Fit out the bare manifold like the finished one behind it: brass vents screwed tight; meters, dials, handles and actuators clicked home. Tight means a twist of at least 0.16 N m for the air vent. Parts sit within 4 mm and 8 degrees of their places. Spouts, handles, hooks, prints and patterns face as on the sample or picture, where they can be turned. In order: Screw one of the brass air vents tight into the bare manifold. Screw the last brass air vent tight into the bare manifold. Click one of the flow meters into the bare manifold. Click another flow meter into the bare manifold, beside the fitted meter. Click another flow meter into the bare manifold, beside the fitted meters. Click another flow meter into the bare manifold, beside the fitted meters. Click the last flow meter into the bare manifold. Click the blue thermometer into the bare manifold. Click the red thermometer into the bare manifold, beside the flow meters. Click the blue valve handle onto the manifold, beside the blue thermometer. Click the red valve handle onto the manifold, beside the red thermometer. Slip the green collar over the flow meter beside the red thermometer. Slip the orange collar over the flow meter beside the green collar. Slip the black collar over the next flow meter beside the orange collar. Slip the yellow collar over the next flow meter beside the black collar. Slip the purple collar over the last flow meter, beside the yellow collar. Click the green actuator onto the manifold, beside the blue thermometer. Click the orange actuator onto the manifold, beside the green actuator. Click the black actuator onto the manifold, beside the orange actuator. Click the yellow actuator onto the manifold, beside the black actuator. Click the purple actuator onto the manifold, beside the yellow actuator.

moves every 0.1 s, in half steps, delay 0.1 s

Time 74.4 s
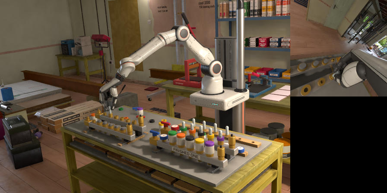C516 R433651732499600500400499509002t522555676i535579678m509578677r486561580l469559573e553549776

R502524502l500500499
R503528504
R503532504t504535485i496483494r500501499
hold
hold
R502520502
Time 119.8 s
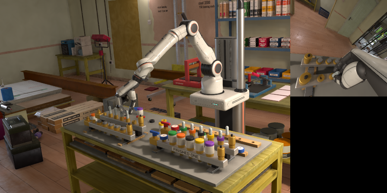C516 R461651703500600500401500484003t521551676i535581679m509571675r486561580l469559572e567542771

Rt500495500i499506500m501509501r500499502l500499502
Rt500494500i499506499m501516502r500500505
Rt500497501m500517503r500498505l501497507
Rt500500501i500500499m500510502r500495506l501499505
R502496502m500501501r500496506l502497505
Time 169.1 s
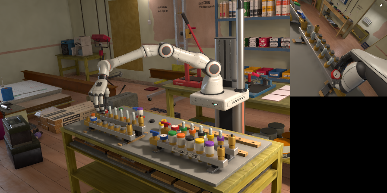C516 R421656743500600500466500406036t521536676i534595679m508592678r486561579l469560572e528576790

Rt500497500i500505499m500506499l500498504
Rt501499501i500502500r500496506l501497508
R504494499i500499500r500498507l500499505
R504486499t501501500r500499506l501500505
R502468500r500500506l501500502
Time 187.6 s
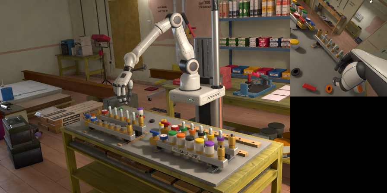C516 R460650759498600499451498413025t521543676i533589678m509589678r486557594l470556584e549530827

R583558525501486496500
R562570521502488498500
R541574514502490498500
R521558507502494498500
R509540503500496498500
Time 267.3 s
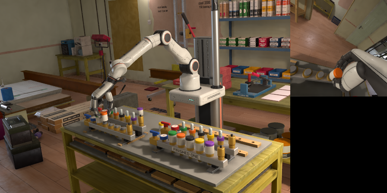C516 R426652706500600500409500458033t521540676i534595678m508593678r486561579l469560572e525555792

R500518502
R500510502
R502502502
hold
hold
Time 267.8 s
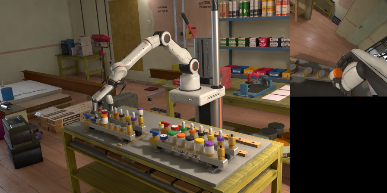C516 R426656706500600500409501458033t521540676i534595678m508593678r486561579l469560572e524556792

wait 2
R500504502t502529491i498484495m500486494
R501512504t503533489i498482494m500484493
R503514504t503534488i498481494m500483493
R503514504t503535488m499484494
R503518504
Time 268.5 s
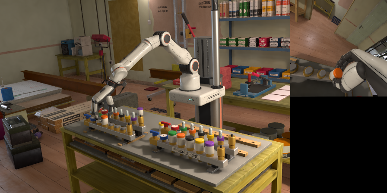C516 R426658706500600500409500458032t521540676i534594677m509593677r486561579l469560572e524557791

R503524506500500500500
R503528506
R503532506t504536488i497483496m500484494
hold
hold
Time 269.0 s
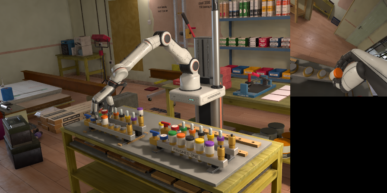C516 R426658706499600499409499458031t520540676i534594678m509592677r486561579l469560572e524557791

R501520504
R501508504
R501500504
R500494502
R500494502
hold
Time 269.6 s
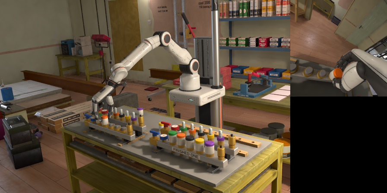C516 R426658706500600500409500458032t521540676i534594678m509593677r486561579l469560572e524557791

hold
R500492502
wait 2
R500494502t502519495i499491498m499491497
R500496502t500500499i500499500m500499500
Rt500499500i500501500m500501500
Rt500499500i500502500m500502500
R501498504t500499500i500502500m500502500
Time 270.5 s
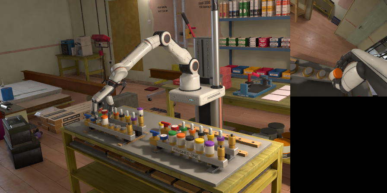C516 R426657706500600500409500458036t521537676i534596678m509594678r486561579l469560572e524556792

Rt500499500i500503500m500503500
Rt500496500i500504500m500504500r500498505l501498505
Ri500502500l500498504
R502500502t501498500r500498510l501497508
R502500502r500498507l500499505
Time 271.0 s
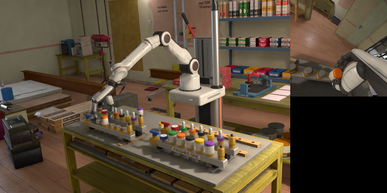C516 R426657707500600500409500458044t521534676i534600678m509599678r486559584l469557576e524557792

R502500502r500500505l501500505
Rr500500503l501500502
Rr500500503l501500502
Rl500500502
R500492502r500499502l500500502
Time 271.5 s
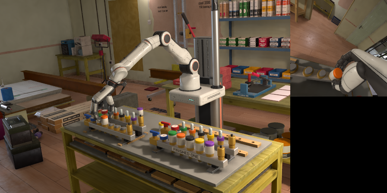C516 R426657706500600500409500458044t521534676i534600678m509599678r486558592l470556582e524557792

R500480502
R504456501l501499501
R510432498500502500500l501499501
R533426493t500498500i500501500m500502500
R568442483500502500500
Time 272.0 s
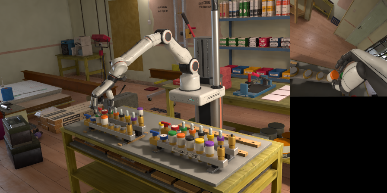C516 R427647706500600499409499459044t521534676i534600678m509599678r486557594l470556584e526554793

R594464477502502500500
R605474473502502500500
R605484473
R607490473
R607494475
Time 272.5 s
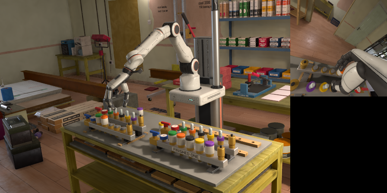C516 R453638699499600500408499461047t521532676i534601678m509601678r486557594l470555585e540544796

R605496475502498498500
R605498473
R605500473502498498500
R605502475500496498500
R605502475500496498500
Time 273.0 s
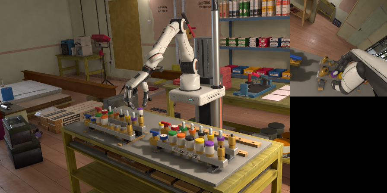C516 R482638692499600500409499459047t521532676i534601678m509601678r486557594l470555585e552538797

R603508475
R605512475502496498500
R603518475
R597522476500496498500
R594536479
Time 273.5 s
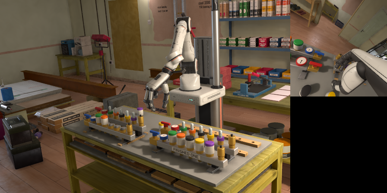C516 R511641684499600500410499457047t521532676i534601678m509601678r486557594l470555585e561537796

R592548479
R578562483
R555572489500502498500
R534570495500504498500
R516552497
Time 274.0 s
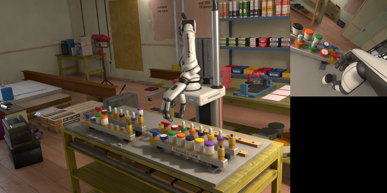C516 R531658679499600500410500457047t521532676i534601678m509601678r486557594l470555585e568541788

R504530501
R498514502
R498504502500502500500
hold
hold
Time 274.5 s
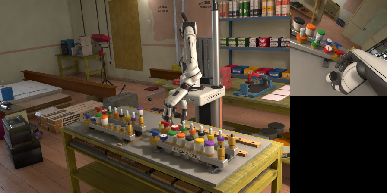C516 R532664679500600501409500459047t521532676i534601678m509601678r486557594l470555585e568545783

hold
hold
hold
R498496502
R498494502
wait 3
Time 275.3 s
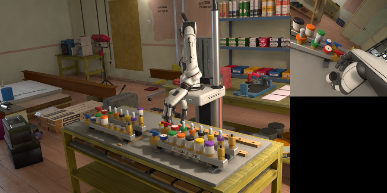C516 R532664678500600501409500459047t521532676i534601678m509601678r486557594l470555585e568544784

R501508504
R501518506498498500500
R499532506
R499538504
R500536502
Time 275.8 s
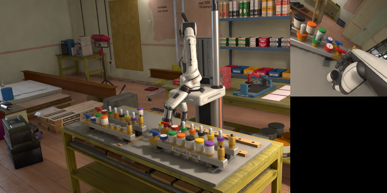C516 R532669679500600500409500458047t521532676i534601678m509601678r486557594l470555585e568545782

R500524502
R501510504
R499504504t500503500i499496500m500497500
Rt500505500i499494500m500495500
R500500502i500494500m500495500
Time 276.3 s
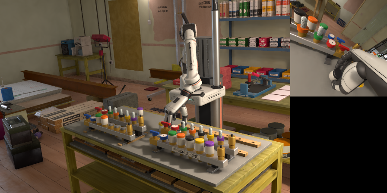C516 R532675679500600500409500458044t521533676i534599678m509599678r486557594l470555585e568548780

R500500502t500504500i500494500m500495500
Rt500504500i500500499m500495500
R500500502t500499500m500495500
R501502504i500501500m500499500
Rt501508498i499493499m500497498r500500499l500500499
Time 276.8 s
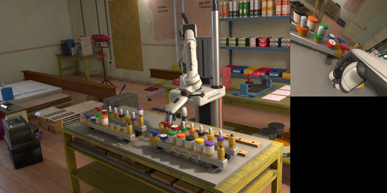C516 R532675679500600500409500458037t521536677i534596678m509593678r486557594l470555585e568548779

Rt501518496i499489498m500494497r500500496l500500496
Rm500493497l501501496
Rm500494498r500500496l501501496
R500494502t502515497r500500496l501501496
R500486502r500500496
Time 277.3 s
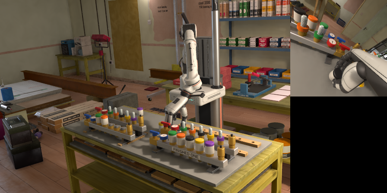C516 R532675679500600500409500458033t521538676i534594678m509591677r486557589l470556580e568548779

R498470502r500501496l500501497
R494446503r500501496l500501497
R488422502500500498500t502516496r500501496l500501497
R475408506t503518496i498489498m499493498r499501496l500501497
R461408510t503520495i498488497m499492497
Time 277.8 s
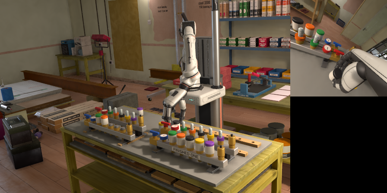C516 R530662679500600499409500458033t521538676i534594678m509591677r486558583l470558575e568544784

R445414513t503521494m500491497r499502498l500501498
R431424515m500492497
R420438517r500502499
R412446518
R408458519i498487496r500502499
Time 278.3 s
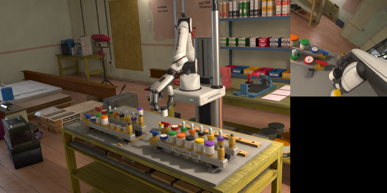C516 R512642683501600500409501458033t521538676i534594678m509591677r486560580l469559572e563538794

R406466521
R400474522
R400478522
R402484522
R400486522
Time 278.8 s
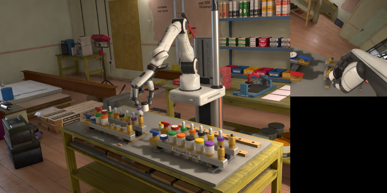C516 R485635687501600500409501458033t521538676i533594678m509591677r486561580l469559572e555539796

R402490522
R400494522
R398500522
R400506522
R402516522
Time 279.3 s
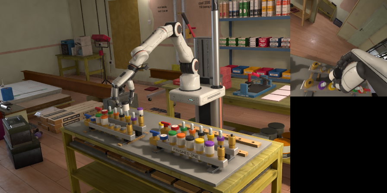C516 R457634693501600501409501458033t521538676i533594678m509591677r486561580l469559572e543543794

R408526521
R426544518
R443556513
R471550507
R488536504
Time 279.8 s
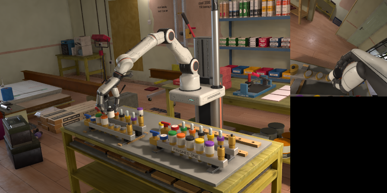C516 R436645697501600501409501458033t521538676i533594678m509591677r486561580l469559572e531553790

R500520502
R502508502
hold
hold
R502498502
hold
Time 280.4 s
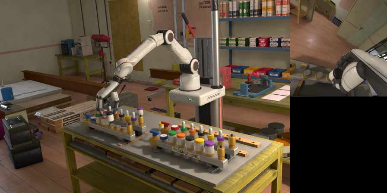C516 R435649697500600500409500458033t521538676i533594678m509591677r486561580l469559572e529555789

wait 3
R500504502
R498512500
R498516500
R500518502
R501518504
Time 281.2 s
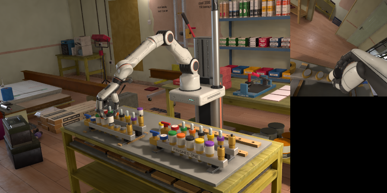C516 R435652696500600500409500458033t521538676i533594678m509591677r486561580l469559572e529556788

R500516502
R500510502
hold
hold
hold
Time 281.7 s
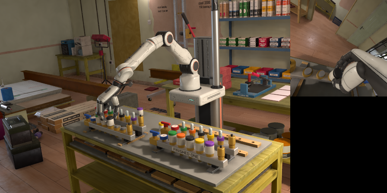C516 R435656697500600500409500458033t521538676i533594678m509591677r486561580l469559572e528557788

hold
R502504502t502525493i498485496m500491497
R503512504t503534489i498480494m500487495
R503516504t503535489m500486495
R503514504t504536488i497479493
R503518504m499486495
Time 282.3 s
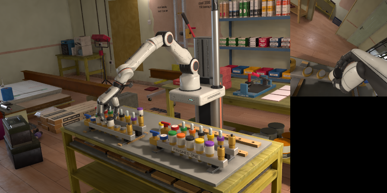C516 R435658697500600500409500458032t521539676i534593678m509591677r486561580l469559572e528557787

R503524504i497479494
R503528504
R503532506i497481495m500485494
hold
hold
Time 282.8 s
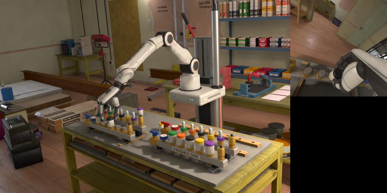C516 R435658697499600499409499458031t520539676i534593678m509590677r486561580l469559572e528557787

R503520504
R502506502
R502500502
R502494502
R502492502
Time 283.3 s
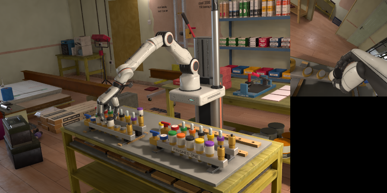C516 R435657697500600500409500458032t520538676i534593678m509590677r486561580l469559572e528557787

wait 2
R500496502t502519495i499490497m500492497
Rt500499500i500499500m500499500
Ri500501500m500501500
R502498502t500499500i500502500m500502500
Rt500499500i500502500m500502500
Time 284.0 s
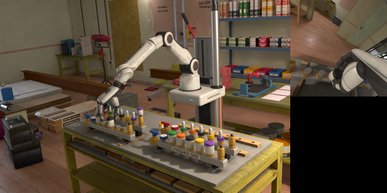C516 R435657697500600500409500458036t520536677i534595678m509592678r486561580l469559572e528557788

Rt500498500i500503500m500503500
Rt500496500i499505500m500507500r500497504l501498504
Rt501498500i500503500m500507500r500496505l500498505
Rm500504500r500499507l501498508
R502500502t501501500r500499505l501499506
Rl500500504
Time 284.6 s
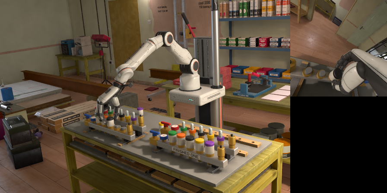C516 R435657697500600500409500458045t521533677i534600679m509600678r486558585l469557577e528557787

Rr500500503l500500502
Rr500500503l500500502
Rr500500503l501499503
R501492504r500500503
R501480504r500500503
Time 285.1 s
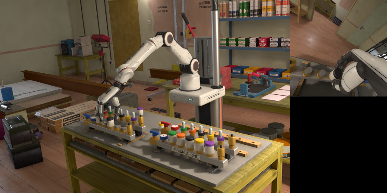C516 R435657696500600500409500458044t521534677i534600679m509599678r486558591l469556583e528557787

R502460502
R504436501
R525428504t500498500i500501499m500502500
R558436509
R585456513
